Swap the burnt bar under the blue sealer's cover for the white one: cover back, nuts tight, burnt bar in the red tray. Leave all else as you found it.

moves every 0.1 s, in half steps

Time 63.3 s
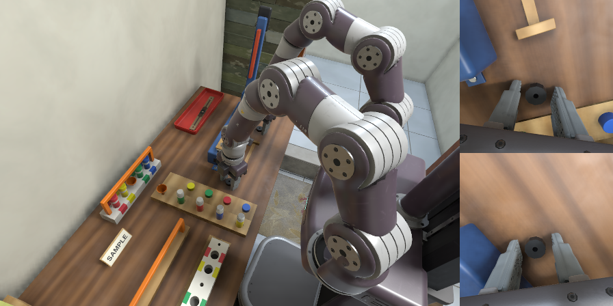C549 R547685445503600508566504425042e566564421 L515686375500600500566500425042e534567346

R500498497500500500460 L501498498500500500460
R500498497500500500460 L501498498500500500460
R501498498500500500464 L501498498500500500474
hold
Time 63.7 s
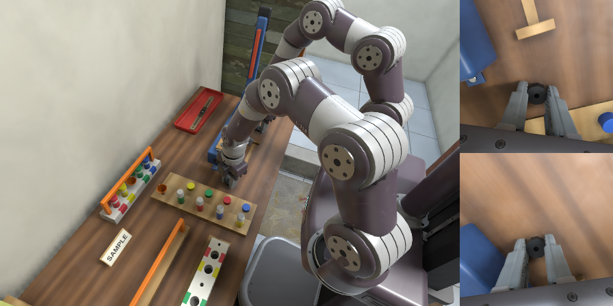C549 R547685445503600508566504425025e566564421 L515686375500600500566500425026e534567346

hold
hold
R500478497 L500476497
R500456497 L500450497
R501432498 L502424497
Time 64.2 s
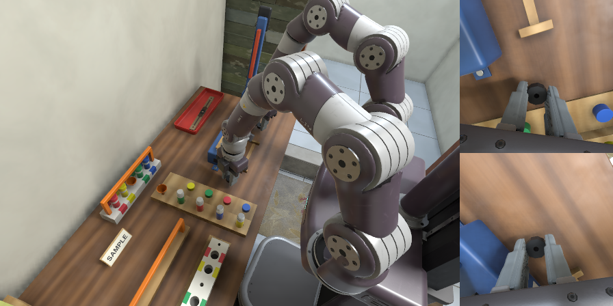C549 R547679445503600508566504425025e567560419 L515679375500600500566500425026e535564345

R502418497 L501410498
R498408499 L498400506
R490408500501500498500 L494402518
R468418506 L485420544
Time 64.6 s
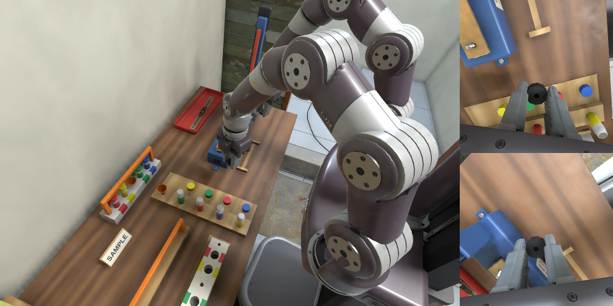C549 R546660446503600509566505425025e573548413 L514659378499600500566500425026e540551338

R447432511 L475444568
R428458517 L470472585501500498500
R423482518 L469492586
R435496514 L475500571
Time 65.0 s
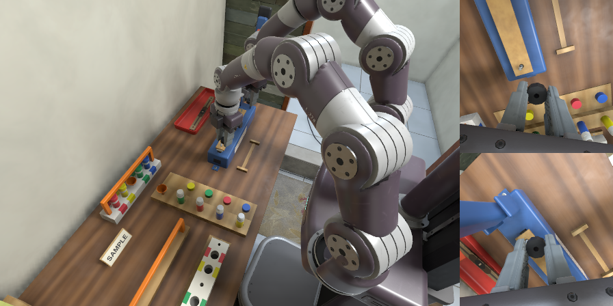C549 R531653449504600508566503425025e569548411 L508654396501600499566499425026e537556345

R454500509 L483500550
R476498502 L494500525
hold
L501498498
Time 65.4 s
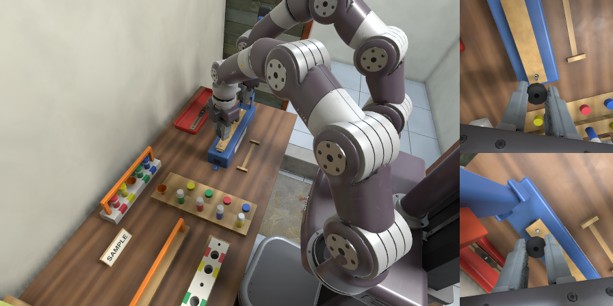C549 R526653450503600508566504425025e566551412 L506654401500600500566500425026e536560349

hold
hold
hold
R501498498
R503498500 L501500498
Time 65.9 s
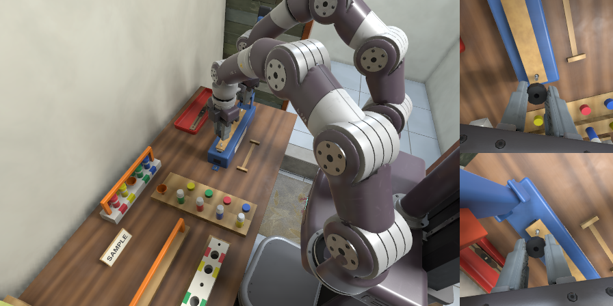C549 R526653450503600508566504425025e566551412 L506654401500600500566500425026e536560349

hold
hold
R500498497 L500498497
hold
R501504498 L500504497
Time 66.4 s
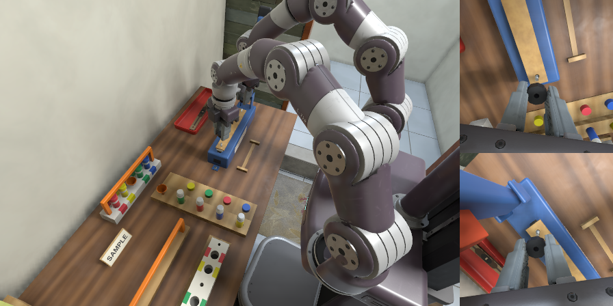C549 R526653451503600508566504425025e566551413 L506654401500600500566500425026e536560349

R501518498 L502518497
R502528497 L502528497
R500532497 L500534497
R500530497 L500530497
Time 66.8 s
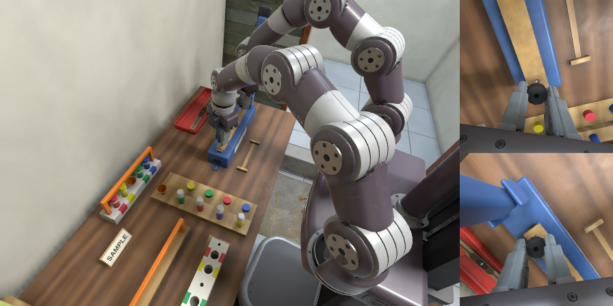C549 R526660451504600508566504425025e564554414 L506661401500600500566500425026e535563351

R501524498 L501524496
R502520497 L502520497
R502516497 L502518497
R500512497 L500518497
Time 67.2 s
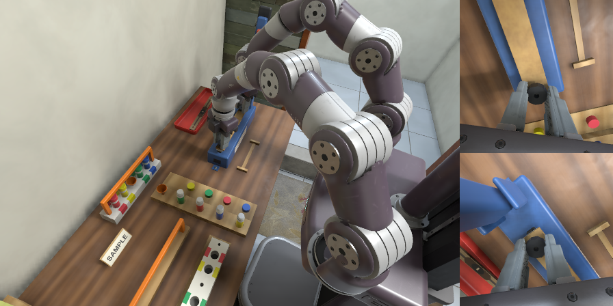C549 R526664451503600509566504425025e563557415 L506665401500600500566500425026e534566352

hold
R501500496
hold
hold
R501502496501546506500 L500502497500546500500
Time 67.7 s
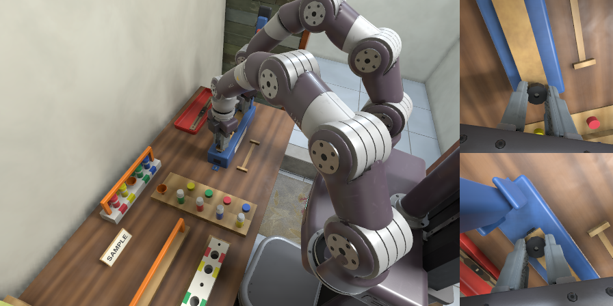C549 R526665451504600508563504423025e562557415 L506665401500600500563500422026e534567352

R501502496503592510500 L500502497500592500500
R501504496505612511500 L500502497502612501500
R502502497506612509500 L500502497502614501500
R502502497506612509500 L500502497500612500500
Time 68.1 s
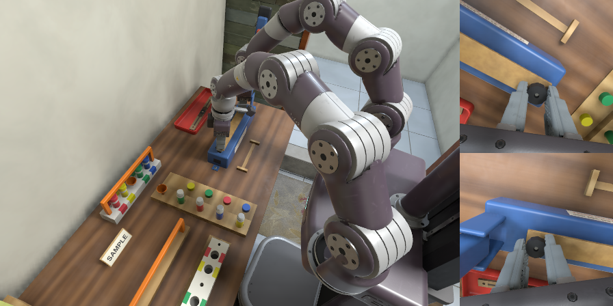C549 R526665451504600507488507401025e563557416 L506665401500600500488500401026e534567352

R502502497506614509500 L500502497502614501500
R502502497506614509500 L501502496502614501500
R502502497506614509500 L501502496502614501500
R502502497506614509500 L501502496500614500500
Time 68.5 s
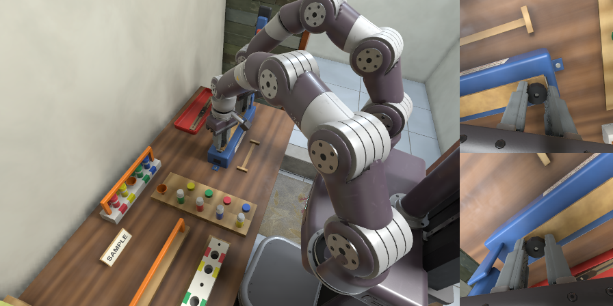C549 R526665451503600508425507434025e563558416 L506665402500600500425500434026e534567352

R502502497504614508500 L501502496500614500500
R502502497503612510500 L501502496500614500500
R502502497503614510500 L502502494502614501500
R501502496503614510500 L502502494502614501500
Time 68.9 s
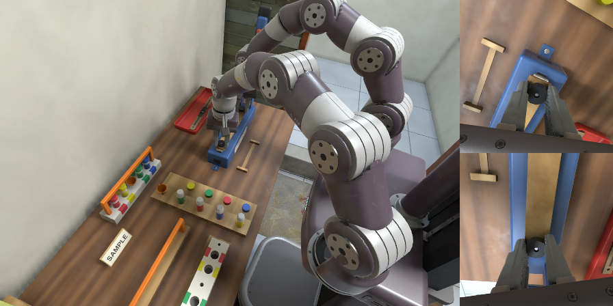C549 R526665451503600508401502511025e563558415 L507665402500600500401500511026e534567352

R501502496503612510500 L502502494499614502500
R501502496505614511500 L500502493499616502500
R501502496505614511500 L500502493499614502500
R501500496506614512500 L500502493500614503500
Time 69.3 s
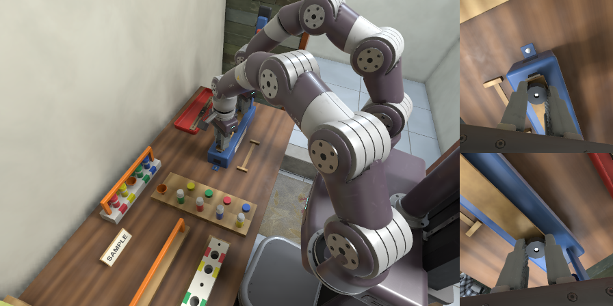C549 R526665451505600507450496586025e563559415 L507665402501600500450500587026e534567352

R501500496506610512500 L500502493502612501500
R501500496505594511500 L499502494502594501500
R502500497504572508512 L499502494500570503512
R502500497505538504500 L499502494502538501500
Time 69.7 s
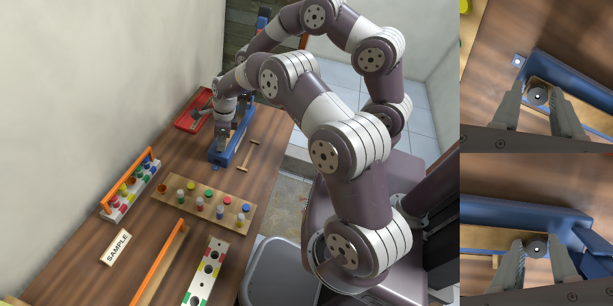C549 R527665451503600506509493599037e563559415 L507666401500600500509500600038e534567352

R501500496504504501500 L500500497500504500500
R500496497501456498500 L501498498500456500500
R501496498499416494500 L501498498500416500500
R501496498499394492500 L501496498500394500500
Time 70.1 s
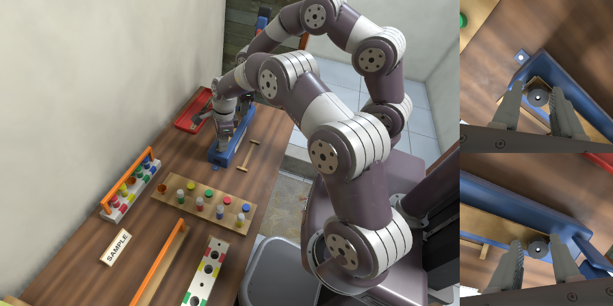C549 R527665451503600508469493595037e563558415 L507666401500600500470500595038e534567352

R501498498497390490500 L501496498500390500500
R501498498497388490500 L501498498500388500500
R501496498497388490500 L500498497500386500500
R501496498497388490500 L500498497500386500500
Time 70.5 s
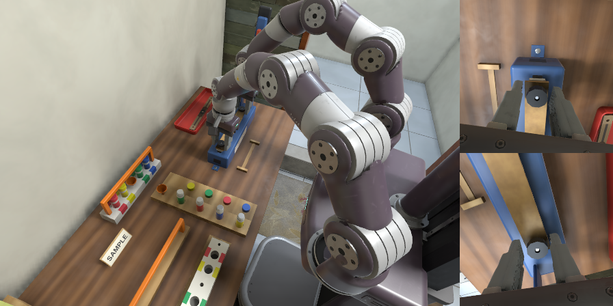C549 R527665451503600508409500541037e563558415 L507666401500600500409500541038e534567352

R500498497497388490500 L500496497500388500500
R500498497497388490500 L501498498500388500500
R501498498497388490500 L501498498500388500500
R501498498497388490500 L502498497500388500500
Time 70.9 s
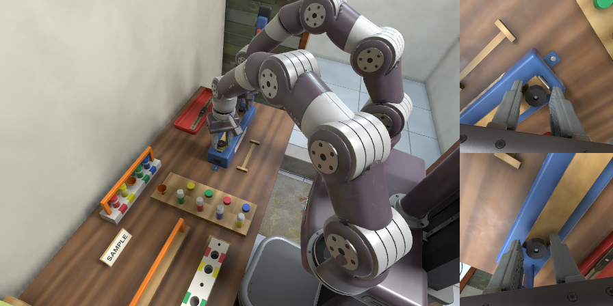C549 R527665451503600508408506460037e563558415 L507666401500600500408500460038e534567352

R501496498497388490500 L501498496501388498500
R500496497497388490500 L500498497501388498500
R500496497497388490500 L500498497500388500500
R501498498497388490500 L501496498500388500500
